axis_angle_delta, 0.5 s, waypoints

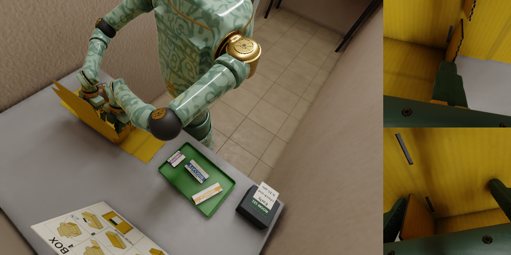R 473 -178 18, 21 7 -98, -32 95 0, 110. L 433 18 91, 24 7 -97, -31 95 -1, 0. Base. Camera 540 543 876, -40 -38 -84, -78 61 9

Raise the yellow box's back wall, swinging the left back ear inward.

right position: 1.0 -3.0 -0.1; rotation: -0.31 0.05 0.95 0.8; gripper: 10.2
left position: 0.0 0.0 -0.2; rotation: -0.31 0.94 -0.12 0.2
base: 0.0 0.0 -0.1
